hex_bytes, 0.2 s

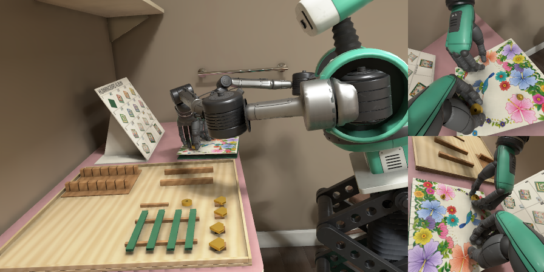R 2 351 1287, 0 100 1, -74 1 -67, 8, tips 15 35 124, 21 58 124, 4 58 125, -13 60 122, -28 62 109. L -49 346 1178, 10 99 -6, 4 -6 -100, 16, tips 15 -30 125, 22 -59 126, 4 -63 125, -12 -55 122, -27 -57 109. Base. Camera 385, -2 26 97, 100 7 0

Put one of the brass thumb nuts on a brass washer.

800800800800800800DE180080080080181180A7F380A800800800800800800800800800800800800800CDA7FF8488118007CA80E7FE7D280C8007E98017FF7DF800800800800
